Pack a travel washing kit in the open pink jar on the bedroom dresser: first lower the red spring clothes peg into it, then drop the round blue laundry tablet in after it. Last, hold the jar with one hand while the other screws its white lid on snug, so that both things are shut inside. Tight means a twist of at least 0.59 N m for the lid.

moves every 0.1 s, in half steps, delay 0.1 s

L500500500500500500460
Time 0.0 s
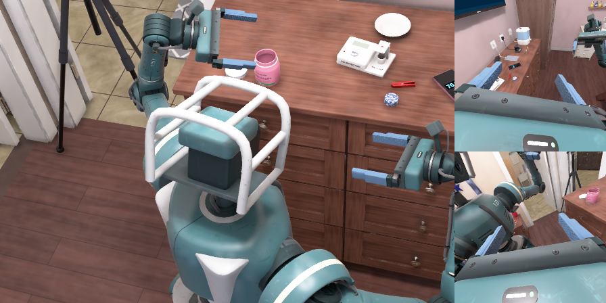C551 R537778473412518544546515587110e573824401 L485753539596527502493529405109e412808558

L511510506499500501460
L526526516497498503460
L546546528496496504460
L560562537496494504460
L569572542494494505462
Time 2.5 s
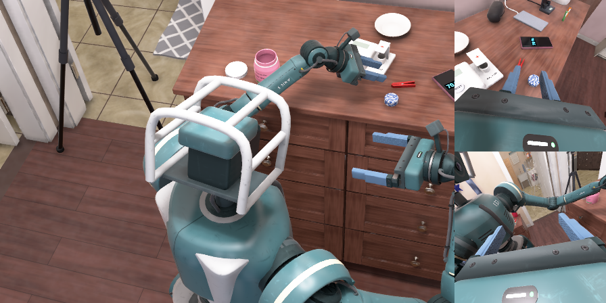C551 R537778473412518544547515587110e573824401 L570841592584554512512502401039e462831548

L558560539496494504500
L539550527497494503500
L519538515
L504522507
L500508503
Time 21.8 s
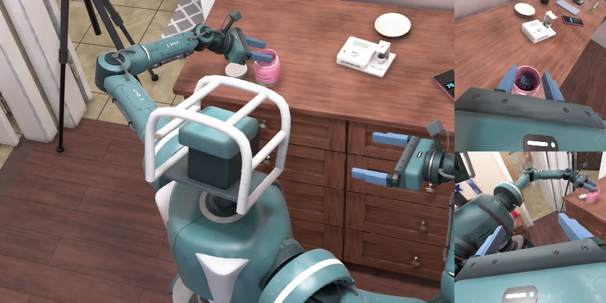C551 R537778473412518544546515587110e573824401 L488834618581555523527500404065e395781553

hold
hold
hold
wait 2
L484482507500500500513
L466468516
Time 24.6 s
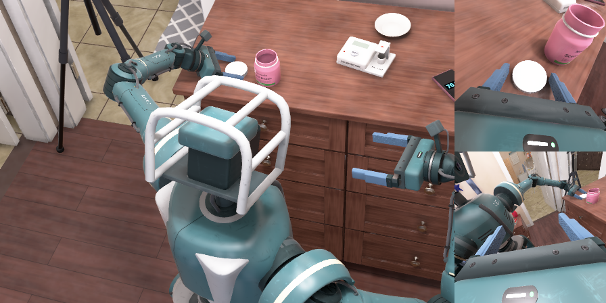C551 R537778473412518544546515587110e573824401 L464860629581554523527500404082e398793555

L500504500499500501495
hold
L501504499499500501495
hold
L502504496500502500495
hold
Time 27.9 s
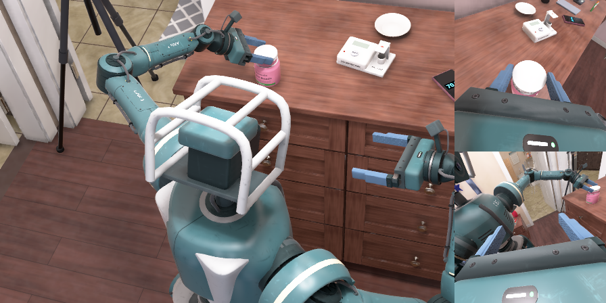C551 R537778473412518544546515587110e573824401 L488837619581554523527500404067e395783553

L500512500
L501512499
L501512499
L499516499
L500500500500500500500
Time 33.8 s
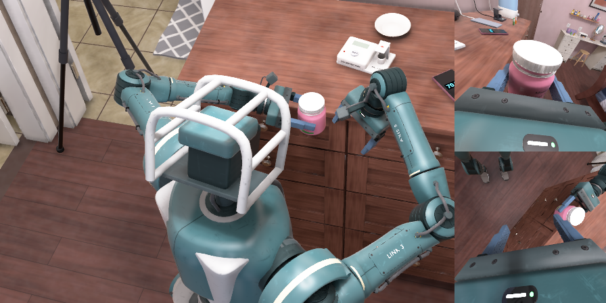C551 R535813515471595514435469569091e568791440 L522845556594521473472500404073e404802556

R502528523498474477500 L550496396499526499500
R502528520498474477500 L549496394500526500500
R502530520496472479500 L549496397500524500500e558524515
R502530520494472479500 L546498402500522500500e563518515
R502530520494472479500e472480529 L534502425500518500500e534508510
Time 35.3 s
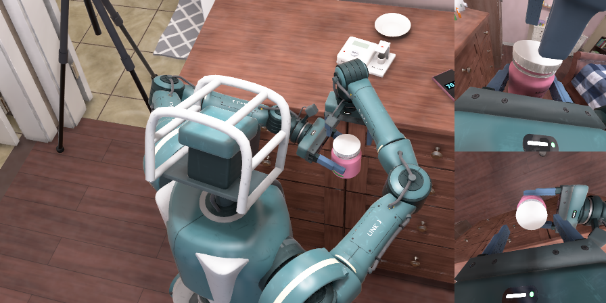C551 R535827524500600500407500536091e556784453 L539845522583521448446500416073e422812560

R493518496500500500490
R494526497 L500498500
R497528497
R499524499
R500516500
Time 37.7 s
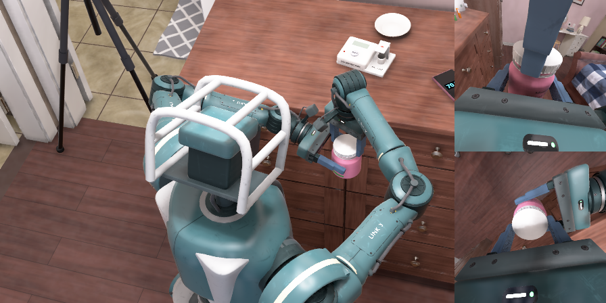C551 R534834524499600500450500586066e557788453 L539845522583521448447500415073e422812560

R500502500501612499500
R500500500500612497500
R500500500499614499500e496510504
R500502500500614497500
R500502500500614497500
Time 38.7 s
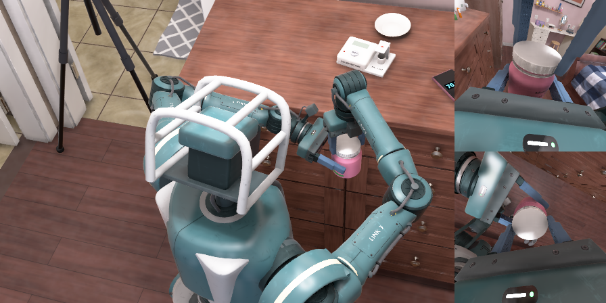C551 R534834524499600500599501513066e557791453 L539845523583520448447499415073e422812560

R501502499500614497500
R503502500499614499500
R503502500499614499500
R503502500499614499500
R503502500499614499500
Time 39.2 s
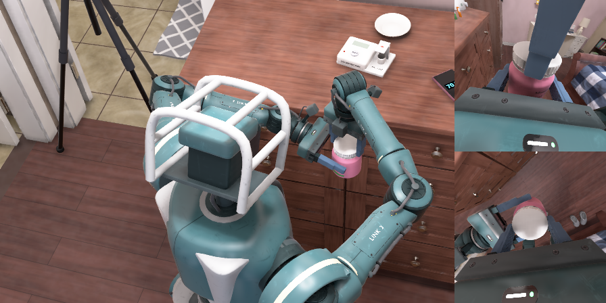C551 R534834524499600501562501421066e557791452 L539845523583521448447499415073e422812560

R503502500499608499500
R503502500499600499500
R503502500499584499500
R503502500499568499500e500488500
R503502500497550500500
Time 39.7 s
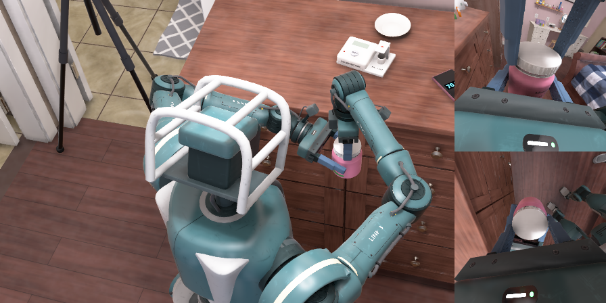C551 R534834524500600501479501402066e557791453 L539845523583521448447499415073e422812560

R504500499500538500500
R503502497500528500500
R503502497499520499500
R503500500497514500500
R503500500497510500500
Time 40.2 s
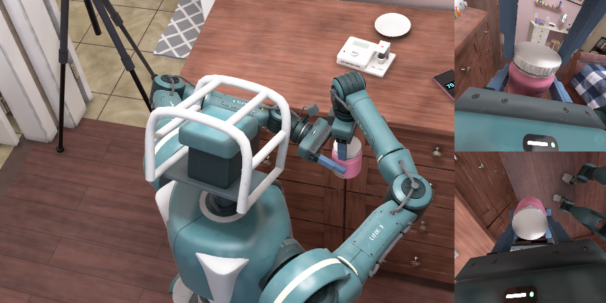C551 R534834524500600500461500408066e557790453 L539845522582521446445499416073e423811560

R503502500500510500500
R504502499
hold
hold
R500500500500500500500
hold
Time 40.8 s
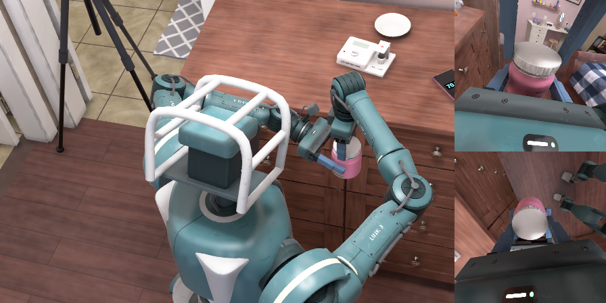C551 R534834524500600501460501408066e557790452 L539846522581521446444499417073e423811560

hold
hold
R500500500500500500500
hold
hold
hold
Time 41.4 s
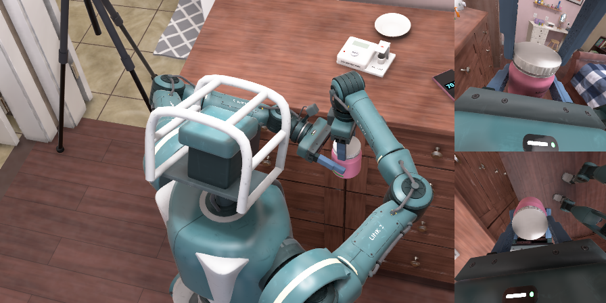C551 R534834524500600501462501408066e557790452 L539845522582521447446500416073e422811560

hold
R500500500500502500519
hold
hold
hold
hold
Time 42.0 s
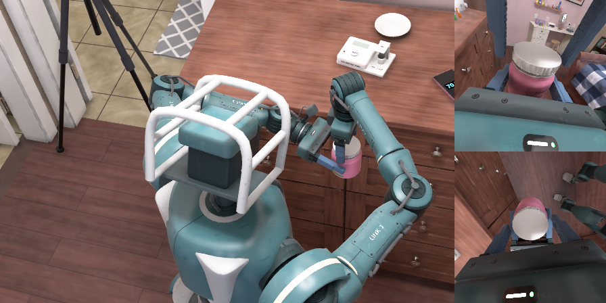C551 R534834524500600501461501408085e557790452 L539845522583521448446500416073e422812560

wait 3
R501480499499506501500
R504458499
R507440488499504501500e507454493
R512436469e522448477 L497498503
R522454444e543450452 L488498522500494500500
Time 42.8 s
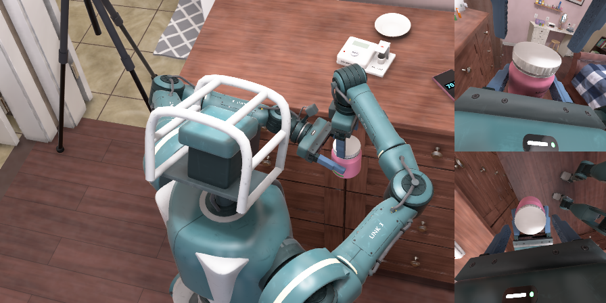C551 R535825522500600500458500409085e559782450 L539845522583521448446500416073e422811560

R525478424e555474435 L479498547500488500500
R530490415e556484425 L466496575499482499500
R527492417e548476425 L456498593499478499500
R522492433 L451498603500474500500
R516494452 L450496604500474500500
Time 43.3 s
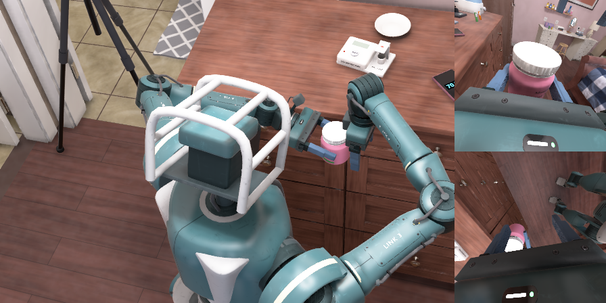C551 R542819501500600501458501409085e572776432 L529845543590521462462500408073e409806558

R508498476 L450496604500474500500
L450498604500474500500
L451498603500474500500
R500500500 L450498604500474500500
L450496604500474500500
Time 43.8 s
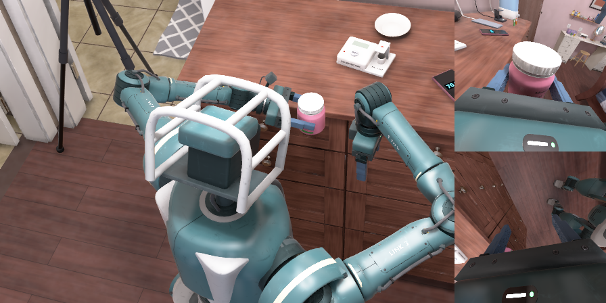C551 R544819498500600500458500409085e574776430 L515844570597521485484500401073e400798555

L450496604500474500500
L450496604500474500500
L450498604500474500500
L448498603500474500500
L448498603500474500500
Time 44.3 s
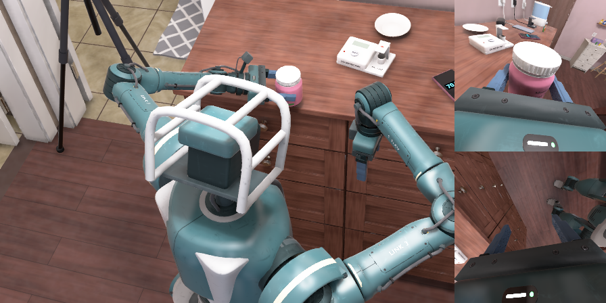C551 R544819498500600500458500409085e574776430 L501844598597521508508500400073e397792554

L450500599500476500500
L456504588500478500500
L467514567501482499500
L477522546501486499500
L489526524
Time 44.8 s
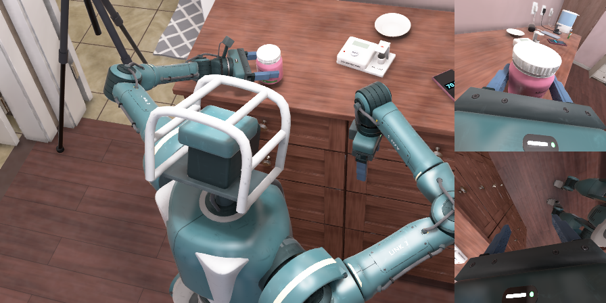C551 R544819498500600500458500409085e574776430 L491846617595521524525500403073e398796554

L497520508
L500510500
hold
hold
L501500499
L500504500
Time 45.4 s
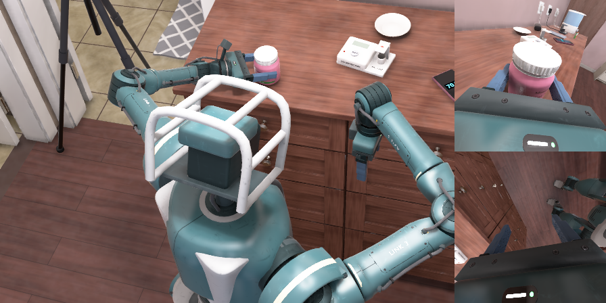C551 R544819498500600500458500409085e574776430 L490849619594521526526500404073e399798555

L500508500
L500510500
L501510499e506502503
L500508500
L499498499
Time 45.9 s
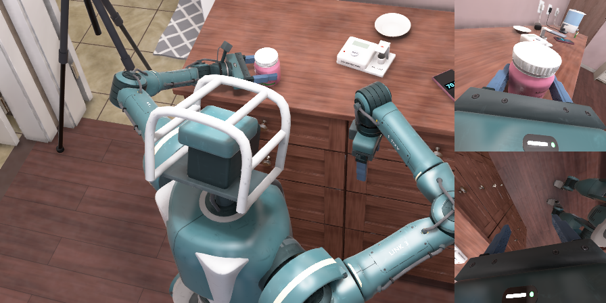C551 R544819498500600500458500409085e574776430 L490851619594520526526500404073e400799555

hold
hold
L500498500
hold
hold
L500500500500500500537
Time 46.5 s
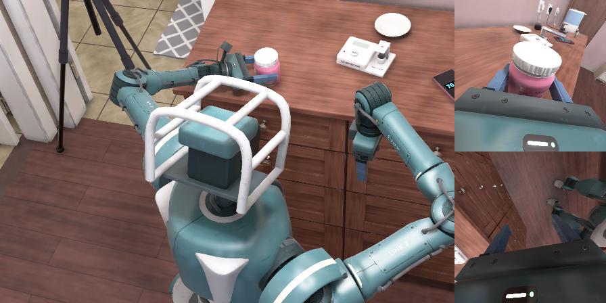C551 R544819498500600500458500409085e574776430 L490851619594521526526500404073e400799555

L499502499
L492502497
L482498495
L471494492
L462492489
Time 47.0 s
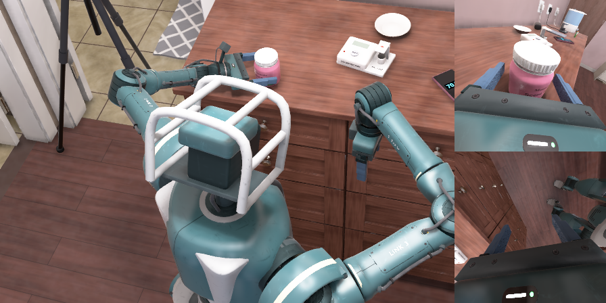C551 R544819498500600500458500409085e574776430 L487851618594521526526501404110e398796554

L459492489
L459488489
L458486490
L457482489
L452476487e499440496
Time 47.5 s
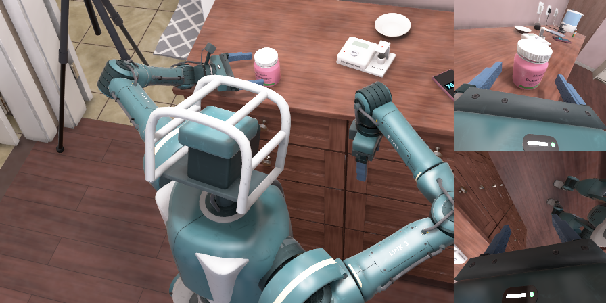C551 R544819498500600500458500409085e574776430 L477848616594521526527501404110e395785553

L448470486499500499500e500436494
L458474487
L471480492500500500500
L485492495
L494496500
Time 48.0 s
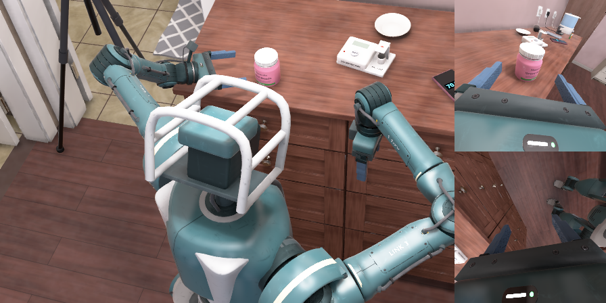C551 R544819498500600500458500409085e574776430 L466841612594521526527500404110e395774552

hold
hold
hold
hold
hold
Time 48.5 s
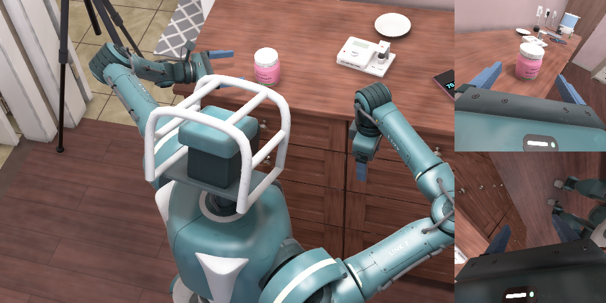C551 R544819498500600500458500409085e574776430 L466841613594521526526500404110e395774552

hold
hold
hold
hold
hold
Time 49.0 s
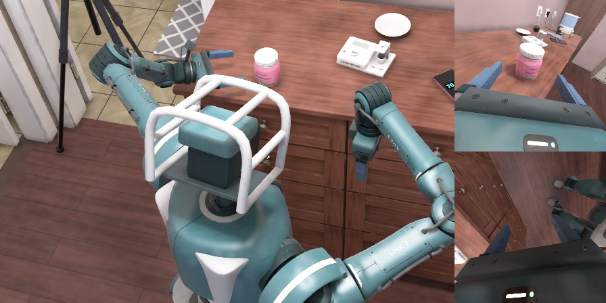C551 R544819498500600500458500409085e574776430 L466841613594521526526500404110e395774552

done
